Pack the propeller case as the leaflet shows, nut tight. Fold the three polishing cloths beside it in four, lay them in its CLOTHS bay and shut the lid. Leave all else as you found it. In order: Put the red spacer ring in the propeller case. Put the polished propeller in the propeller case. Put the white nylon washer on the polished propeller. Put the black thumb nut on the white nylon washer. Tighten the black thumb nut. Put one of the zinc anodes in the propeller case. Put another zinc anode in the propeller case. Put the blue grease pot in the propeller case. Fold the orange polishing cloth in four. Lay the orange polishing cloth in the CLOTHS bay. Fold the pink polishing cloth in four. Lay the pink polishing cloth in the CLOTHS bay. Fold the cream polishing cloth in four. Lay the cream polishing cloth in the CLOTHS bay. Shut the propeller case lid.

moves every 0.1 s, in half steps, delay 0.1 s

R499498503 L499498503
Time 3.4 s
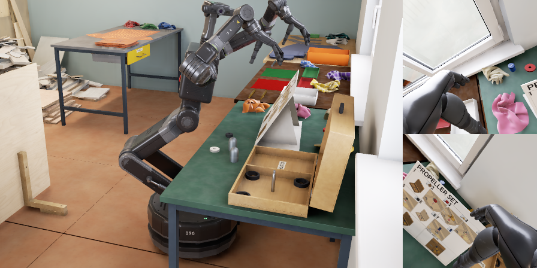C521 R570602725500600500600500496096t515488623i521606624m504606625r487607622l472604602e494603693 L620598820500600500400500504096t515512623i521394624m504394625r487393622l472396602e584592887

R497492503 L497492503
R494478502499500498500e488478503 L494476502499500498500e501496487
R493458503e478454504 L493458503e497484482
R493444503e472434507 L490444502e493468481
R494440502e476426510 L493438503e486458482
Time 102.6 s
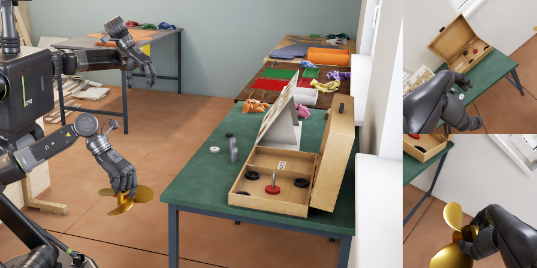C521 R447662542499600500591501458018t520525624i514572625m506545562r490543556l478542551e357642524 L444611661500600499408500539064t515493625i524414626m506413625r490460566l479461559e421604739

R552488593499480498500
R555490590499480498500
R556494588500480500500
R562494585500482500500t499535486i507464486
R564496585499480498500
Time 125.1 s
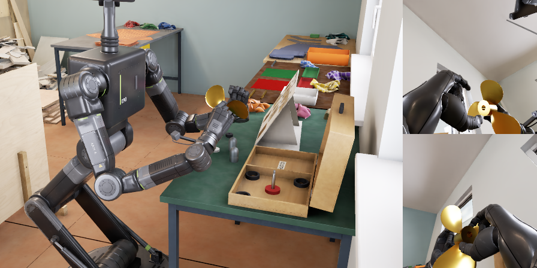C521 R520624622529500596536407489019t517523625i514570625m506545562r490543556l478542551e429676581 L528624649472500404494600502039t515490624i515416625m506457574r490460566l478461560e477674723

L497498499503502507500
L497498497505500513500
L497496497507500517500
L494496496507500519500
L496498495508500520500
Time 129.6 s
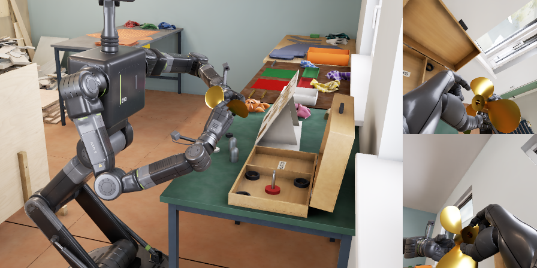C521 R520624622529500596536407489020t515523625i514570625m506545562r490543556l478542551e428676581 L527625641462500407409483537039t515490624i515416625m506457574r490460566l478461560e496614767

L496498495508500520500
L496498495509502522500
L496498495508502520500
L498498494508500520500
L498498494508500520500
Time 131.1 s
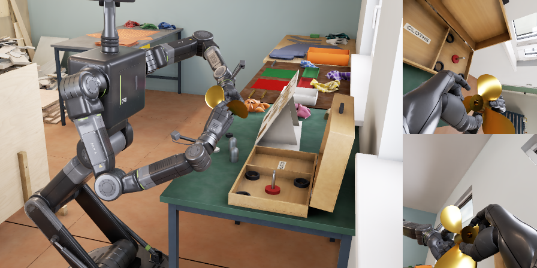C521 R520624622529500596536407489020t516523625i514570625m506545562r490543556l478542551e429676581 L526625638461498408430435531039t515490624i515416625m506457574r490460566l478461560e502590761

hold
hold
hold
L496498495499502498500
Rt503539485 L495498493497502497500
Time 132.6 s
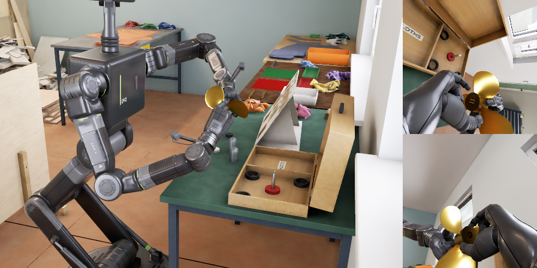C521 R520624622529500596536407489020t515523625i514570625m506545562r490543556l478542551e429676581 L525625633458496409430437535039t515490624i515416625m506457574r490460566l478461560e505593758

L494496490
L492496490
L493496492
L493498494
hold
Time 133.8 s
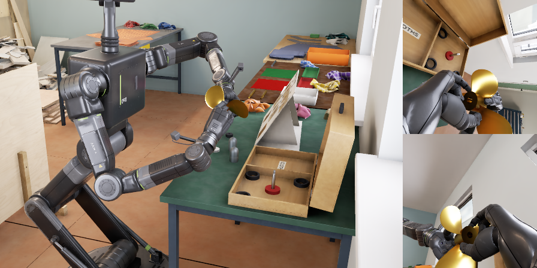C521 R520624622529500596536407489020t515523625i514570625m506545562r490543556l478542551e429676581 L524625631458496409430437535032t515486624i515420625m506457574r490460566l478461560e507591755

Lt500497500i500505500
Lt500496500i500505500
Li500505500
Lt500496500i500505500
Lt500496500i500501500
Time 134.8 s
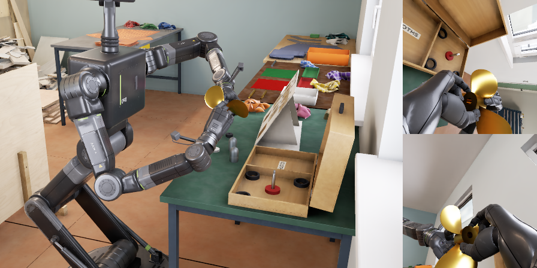C521 R520624622529500596536407489020t515523625i515570625m506545562r490543556l478542551e429676581 L524625631458496409430437535020t515478624i515430625m506457572r490460564l479461558e507591755

Lt502474493i504526492m500500497r500500497
Lt501481495i501521494m500500497r500500497l501500498
Lt502477494i500524492m500500497r500500497l500500498
Lt502475493i501526491m500500497l500500498
Lm500500497r500499497l500500498
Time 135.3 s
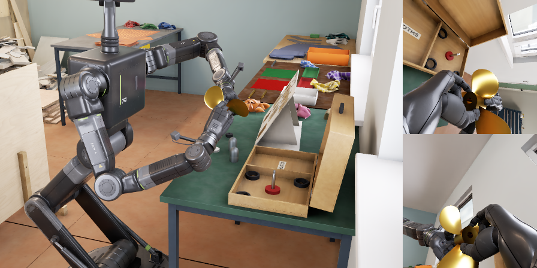C521 R520624622529500596536407489019t514523624i515570625m506545562r490543556l478542551e429676581 L524625631458496409430437535019t515478624i517430625m506456568r490460560l479461555e507591755

Lt502479494i502523493m500500497l500499498
Lt502485497i503516497m500500497r500499498
L494498500m500499498r499499498
Lt501485497l500499499
Li502517496r499499499
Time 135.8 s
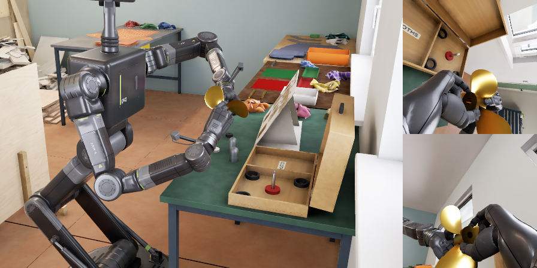C521 R520624622529500596536407489020t515523625i515570625m506545562r490543556l478542551e429676581 L524625631458496409430437535020t516478624i515429626m506456563r490459557l479460552e506591755

Lt500482496i502521494m500499500r500498499l500499499
Lt501479494i503524492l500499500
Lt502474492i504529490
R497494499504500505500e494498491 L496498500502502506500t502470490i505531488
R497494499507500512500e488498485 L496496500504502511500t502467489i505533487
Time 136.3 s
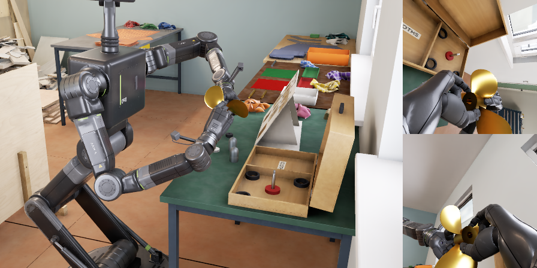C521 R520624622529500596536407489020t516523625i515570625m506545562r490543556l478542551e429676581 L524625631458496409430437535020t516478624i515430625m506455563r490457556l478458551e506590755

R497496499510502520500 L495496498507502519500e501490497
R497496497511502523500 L495498498511502523500e502488495
R497496499514502525500 L495498498513502527500
R497496499515502526500t506539484i505469489 L496496500513502527500e503492492
R497496499513502527500 L496496500513502527500e503498497
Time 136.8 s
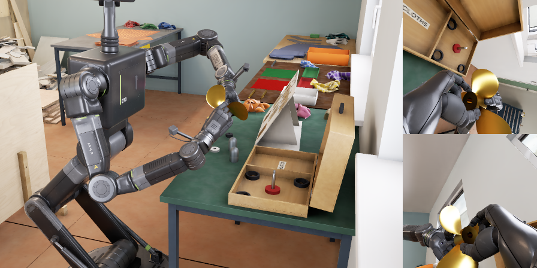C521 R520624622530497595553417481020t514523625i515570625m506545562r490543556l478542551e424677578 L524625631458496409444423530020t516477624i517430626m506455563r490457556l478458551e507588754

R497496499513502527500 L495496498513502527500
R497494499515502526500 L495498498513502527500t505468488e507504491
R497496499515502526500 L496500500513502527500
R498494501512502525500e488484453 L496500500512500525500
R498494501511500522500 L496498500511500523500
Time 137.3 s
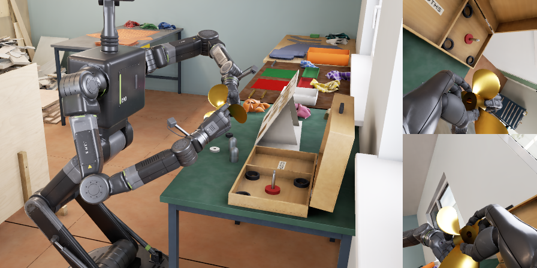C521 R520624622532494595571435472019t515523624i520570626m506545562r490543556l478542551e419675571 L524624631458496409464409521020t514477624i518430626m506455563r490457556l478458551e508588752

R497494499508500516500t507539484i500469487 L495498498509502518500t507468489
R497494499507502512500 L495498498506502515500
L496498500
Rt508539484
hold
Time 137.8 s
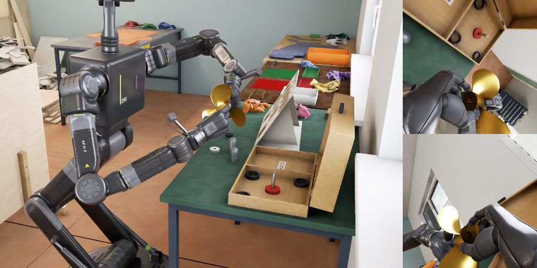C521 R520624622533493594578446468019t516523624i519570626m506545562r490543556l478542551e417671562 L523625631458495409476404516020t516477624i518430626m506455563r490457556l478458551e509587750

hold
R497496499t503521494i500483495
Rt499500500i500499500
Rt499499500i500501500
R496498501500500500500t500499500i501502500
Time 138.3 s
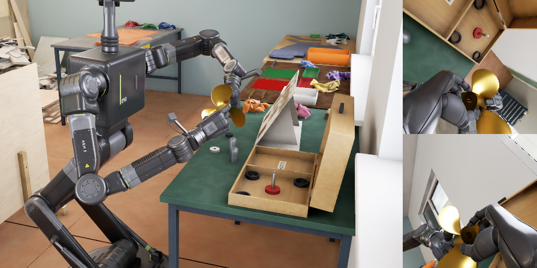C521 R520624622533493594578445468021t516521625i518570626m506545562r490543556l478542551e417671562 L523625631458495409476404516020t516477624i518430626m506455563r490457556l478458551e509587751

Rt501500499i501503500
R498500501t501500499i501504500
R497498499t500493499i499509500m500499504r500498504l500499503
Rt500487500i498514500m500498507r500499503
Rt500486500i497512500m500499508r500498507l501498506
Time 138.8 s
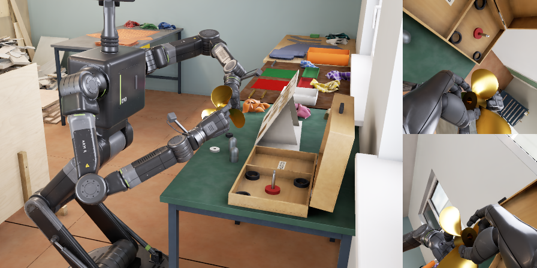C521 R520624622533493594578445468031t516515624i519577626m506544564r490542558l478541552e418671562 L523625631458496409476404515019t516476624i517429626m506455563r490457556l478458551e509587750

Rt500494500i497505500m500499507r500500504l500499503
Rt499500500m500500505r500500504l500500503
Rr500500502l500500502
Rt500502500r500500502
Rm500500501 Lt506469489
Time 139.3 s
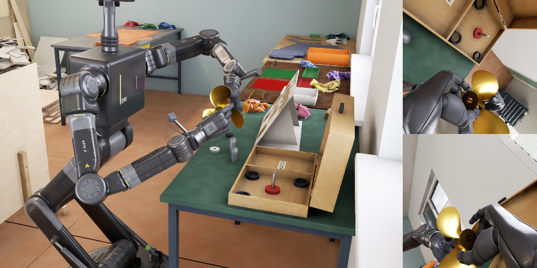C521 R520624622533493594578445468042t515507624i515585626m506543573r490541564l478540557e417671562 L523625631458496409476404516019t516476624i517429626m506455563r490457556l478458551e509587750

Rr500500502l500500501
Rr500499501
Rr500499501
R497498499r500499501l501499501
R493498488
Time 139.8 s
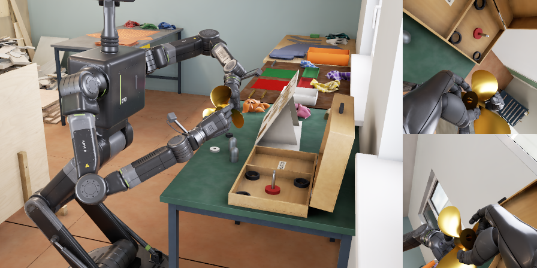C521 R520624622533493594578445468041t515508624i515585626m506543574r490541565l478540559e417671562 L523625631458496409476404516019t517476624i517429626m506455563r490457556l478458551e509587750

R488498475 L497496499502500499500
R482500460 L499496498507500495500
R478502451 L499496498513502490500
R476502445498500501500 L502498499521504487500
R477500447e471488475 L506498498528504483500
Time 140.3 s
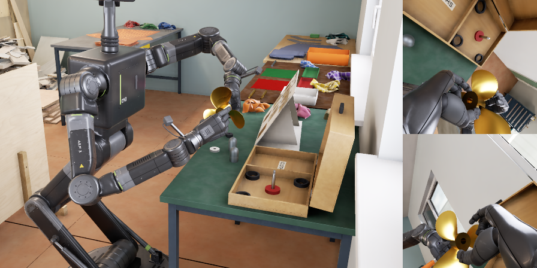C521 R517625614533493594578445468041t515508624i515585626m506543574r490540566l479539560e413671561 L524625631457504410472404509019t517476624i517429626m506455563r490457556l478458551e509584749

R478500451494500502500e472482466 L508500499531504481500
R478500455493502503500 L507500497531504479500
R478498459490502506500 L508502499531506479500
R478496466486502508500 L506500500532506479500
R477494470484502508500 L506500500533504480500
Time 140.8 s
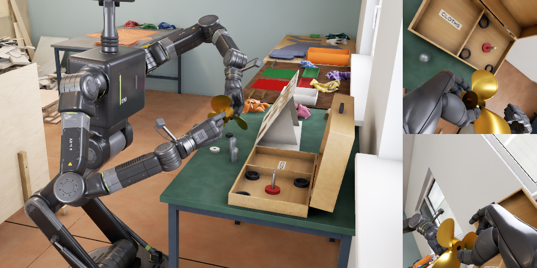C521 R512626602534500594579447471041t515508624i515585626m506543574r490540566l479539560e405667553 L526628631456534417456411486019t517476624i517429626m506455563r490457556l478458551e510571741

R476496473482504509500 L506500500531504479500e500466457
R477496475482504509500 L508502499531504479500
R476496477480504510500 L508502499531506479500
R476494477481504512500 L507500497531504481500
R478496477479504513500 L506502500531504481500e497470448
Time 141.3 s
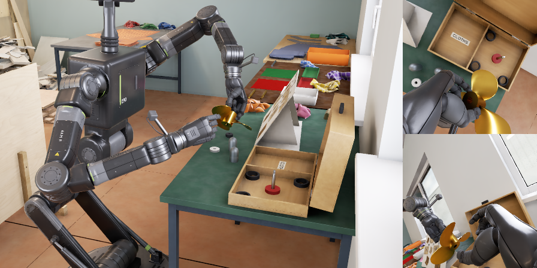C521 R506626595537518591583449477041t515508624i515585626m506543574r490540566l479539560e398653539 L529631631462563432440427466019t518476624i517429626m506455563r490457556l478458551e509561729

R479494478478504511500 L506502500531504479500e500480451
R479494478478502511500 L506502500531506479500
R477496479481502512500 L506502500531506479500
R477496479481504512500 L506502500531504479500
R477494479480504510500 L506502500531504479500
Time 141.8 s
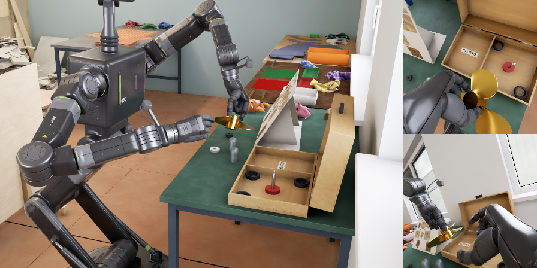C521 R501626589536537585587455483041t515508624i515585626m506543574r490540566l479539560e391634528 L531634631473585454428451451019t518476624i517429626m506455563r490457556l478458551e508554714

R479494478478504511500 L504502500533504480500e491488439
R479494480478504511500 L506504500533504480500e499502442
R482494481478504511500 L506504498531506479500e504512445
R483494483481504512500 L507504497529506480500e505516448
R483494485481502512500 L507504497529506480500t501469489e504518451
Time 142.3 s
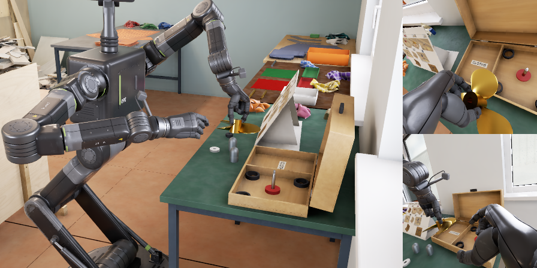C521 R497626583535554577590460486041t515508624i515585626m506543574r490540566l479539560e385615523 L533636630486597478420476445019t519476624i517429626m506455563r490457556l478458551e507553699

R485494489479502513500 L509504494526510483500e506522457
R487492490478504511500 L511504489520516486500e511526468
R490490491478504511500 L516502485513524490500e518532484
R493492492481504512500 L518500480508530493500e517530495
R493490494481504512500 L523498478503534497500e520532507
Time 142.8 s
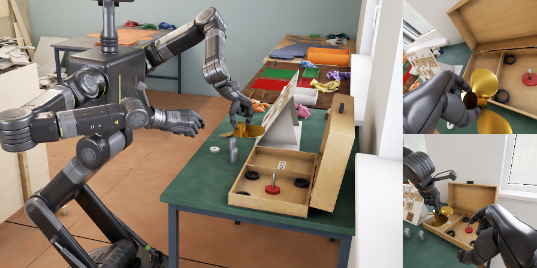C521 R493625578531571564594468490041t515508624i515585626m506543574r490540566l479539560e382607523 L537639628499600499411498454019t518476624i517429626m506455563r490457556l478458551e510559690

R493490494478504511500 L524498473499536498500e516526509
R493490494478504511500 L524498473499538498500
R493490494478504511500 L523496472499538498500
R493490492479504513500 L523496472498538501500
R493490494481504512500 L523498472498538501500
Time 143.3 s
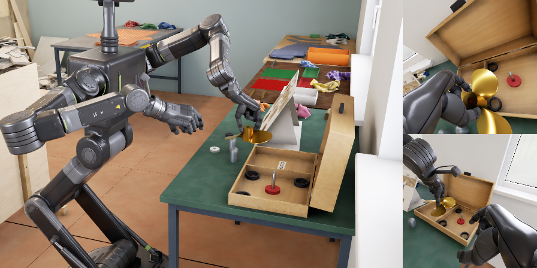C521 R492624575525583549597476492041t515508624i515585626m506543574r490540566l479539560e386608522 L544640621500600501401500485019t518476624i517429626m506455563r490457556l478458551e514565692

R495490493480504510500 L524498473497538499500
R494492496478502511500 L522498474499538498500
R493492494479502513500 L524496473499536498500e506512504
R493492494479504513500 L523496472500538500500e505512502
R493492494478504511500 L523496472498538501500e507516502
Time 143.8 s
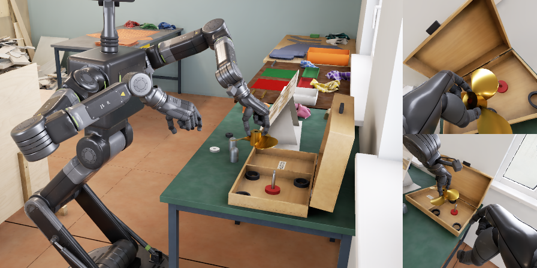C521 R490623572517593533598484492041t515508624i515585626m506543574r490540566l479539560e394612521 L550641613500600501402500517019t518476624i517429626m506455563r490457556l478458551e516570693

R494492496478504511500 L523496472498538501500e507518502
R494490496481504512500 L524496473497536499500
R495492493481504512500 L524498473497538499500
R495492493478504511500 L523496472497538499500
R493492494478502511500 L524496473499538498500t500469489i503534486
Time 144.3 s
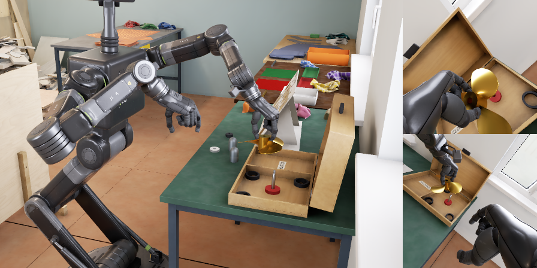C521 R489622570510598518599492491041t515508624i515585626m506543574r490540566l479539560e404613521 L556642606500600500411499546019t518476624i517429626m506455563r490457556l478458551e518575693

R494492496481502512500 L521496472499538498500
R494494496483502511500 L522498474500538500500
R495494498486502508500 L520496475498534501500
R496494500489502504500 L519496477498532501500
L515494483497524499500
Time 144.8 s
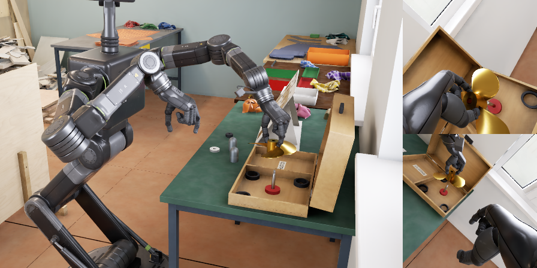C521 R488621567501600502599499489041t515508624i515585626m506543574r490540566l479539560e413612522 L563644598499600500432499573019t516476624i518429626m506455563r490457556l478458551e520584690

L510494487499518498500
L502492495499510498500t504469489
L498492501
hold
L500494504
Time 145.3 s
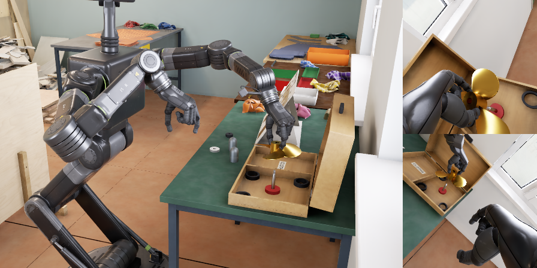C521 R488621567500600500599500489041t515508624i515585626m506543574r490540566l479539560e414612522 L564644595500600500441500581019t516476624i518429626m506455563r490457556l478458551e520588688

hold
hold
hold
R498500505
hold
hold
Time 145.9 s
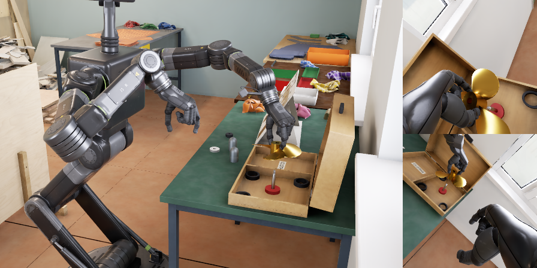C521 R488621567500600500599500489041t515508624i515585626m506543574r490540566l479539560e415612522 L565644595500600500441500580019t516476624i518429626m506455563r490457556l478458551e520588688

hold
L499498503500500500500
L499506503503500501500e497500488
L499516503505500502500
L498520501505500502500
L496524501505500502500
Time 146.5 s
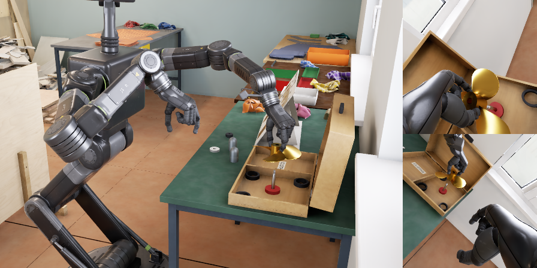C521 R488621567500600500599500489041t515508624i515585626m506543574r490540566l479539560e415612522 L565646596499600502441498580019t517476624i518429626m506455563r490457556l478458551e520589686

L497524503504500500500t505469489
L500522504504500500500
L499518503505500502500
L499512503
L496506501503500501500
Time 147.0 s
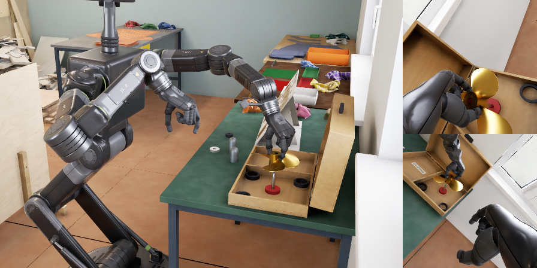C521 R488621567500600500599500489041t515508624i515585626m506543574r490540566l479539560e415612522 L565654596497600507441493580019t519477624i518429626m506455563r490457556l478458551e519593683

L497502503502500499500
L497496503
hold
Lt501469489
hold
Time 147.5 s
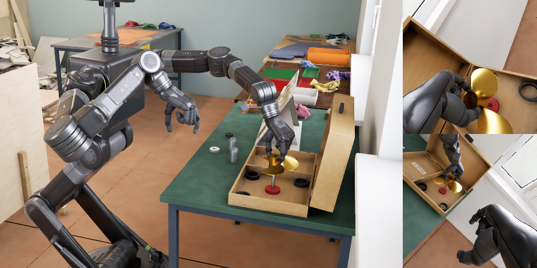C521 R488621567500600500599500489041t515508624i515585626m506543574r490540566l479539560e415612522 L565656596497600508441492580019t519477624i518429626m506455563r490457556l478458551e519594682

L499492503
L501494504
L501498504
L501502504
L499502503
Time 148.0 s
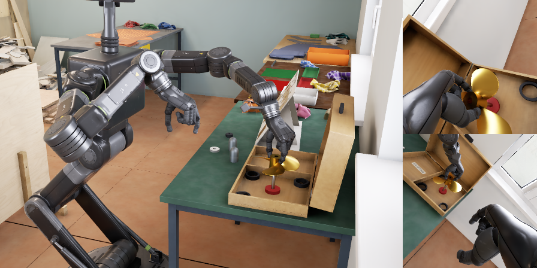C521 R488621567500600500599500489041t515508624i515585626m506543574r490540566l479539560e415612522 L565657596497600508441492580019t518477624i518429626m506455563r490457556l478458551e519594682

L499502503
L499502503
L499504503
L499504503
L497504503
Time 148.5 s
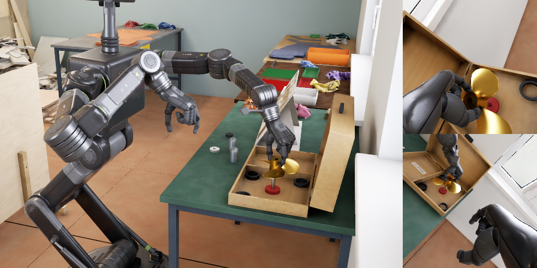C521 R488621567500600500599500489041t515508624i515585626m506543574r490540566l479539560e415612522 L565659596497600508441492580019t518477624i518429626m506455563r490457556l478458551e519596682

L497504503
L499502503
L499502503
L498502501
L496504501
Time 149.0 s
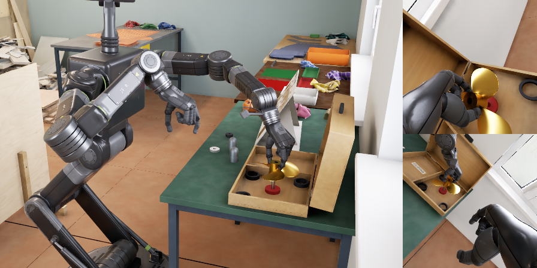C521 R488621567500600500599500489041t515508624i515585626m506543574r490540566l479539560e415612522 L565662596497600508441492580019t518477624i518429626m506455563r490457556l478458551e519598682

L497504503e498498494
L497504503
L499502503
L499504503
L499502503
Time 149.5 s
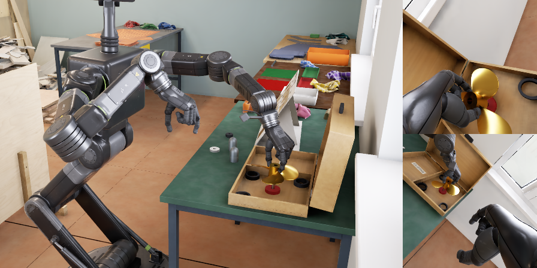C521 R488621567500600500599500489041t515508624i515585626m506543574r490540566l479539560e415612522 L565665596497600508441492580019t518477624i518429626m506455563r490457556l478458551e519598681

L499502503
L499502503
L499504503
L500504504
L500506504
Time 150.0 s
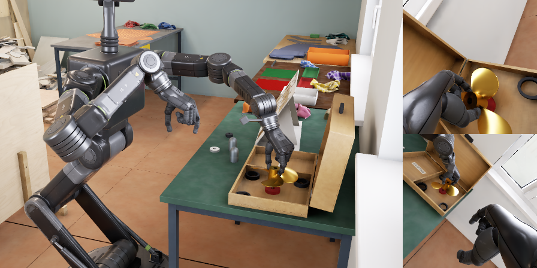C521 R488621567500600500599500489041t515508624i515585626m506543574r490540566l479539560e415612522 L565667596497600508441492580019t518477624i518429626m506455563r490457556l478458551e519600681

L500504504
L500506504
L500504504
L501506504
L501504504
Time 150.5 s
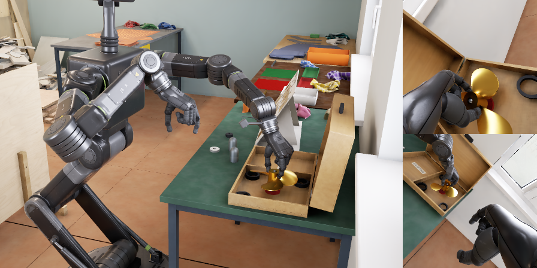C521 R488621567500600500599500489041t515508624i515585626m506543574r490540566l479539560e415612522 L565670596497600508441492580019t519477624i518429626m506455563r490457556l478458551e519601681

L501504504
L501502504
L501504504
L501504504t500468489
L501504504
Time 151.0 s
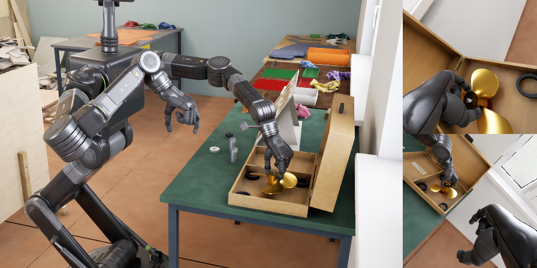C521 R488621567501600500599499489041t515508624i515585626m506543574r490540566l479539560e415612522 L565673596497600508441492580019t519477624i518430626m506455563r490457556l478458551e519603680

L501504504
L501504504
L501504504
L500504504
L500506504
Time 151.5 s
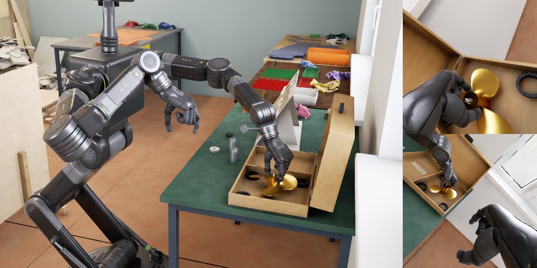C521 R487621567501600500599499489041t515508624i515585626m506543574r490540566l479539560e415612522 L565675595497600508441492580020t519478624i518430625m506455563r490457556l478458551e519605680

hold
hold
L501498502500500500500
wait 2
Lt499467488i502532487
Lt499470490i502529489
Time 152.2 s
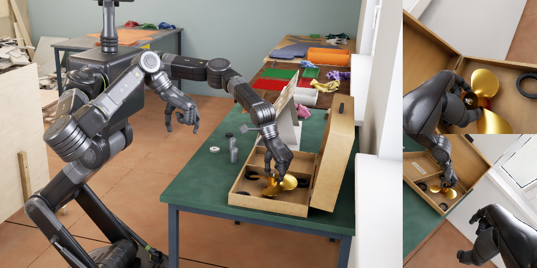C521 R488621567500600500599500489041t515508624i515585626m506543574r490540566l479539560e415612522 L565675595497600508441492580020t519478625i518431625m506455563r490457556l478458551e519605680

Lt499486497i500514497
Lt501500500i498500500
Lt502501500i499499500
Lt502501500i500498500
Lt501501500i500498500
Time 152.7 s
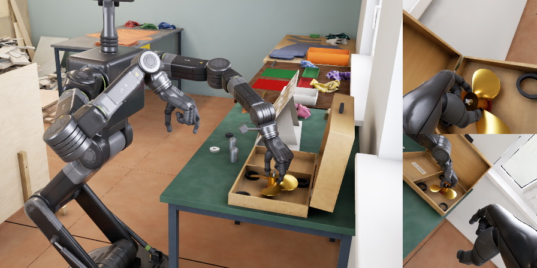C521 R488621567500600500599500489041t515508624i515585626m506543574r490540566l479539560e415612522 L565675595498600507441493580023t518481625i519430626m506455563r490457556l478458551e519605679

Lt500503500i499497500
Lt498509500i498489500m500501505r500502503l501502502
Lt497510500i497488500m500502507r500501503l501503503
Lt497506500i498492500m500502507r500502507l500502505
Lm500500506r500501504
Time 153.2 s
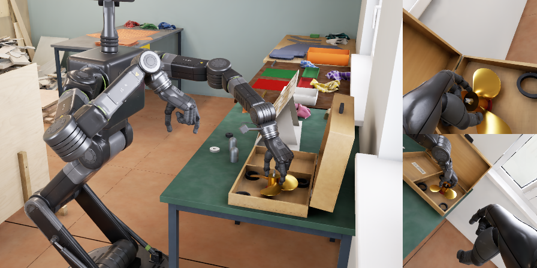C521 R488621567501600500599499489041t515508624i515585626m506543574r490540566l479539560e415612522 L566675595498600508441492580035t517488625i517419626m506456567r490458558l479460553e519605680

Lm500500505r500500502l500500502
Li499500500r500500502l501500502
hold
hold
Lr500500502l500500502
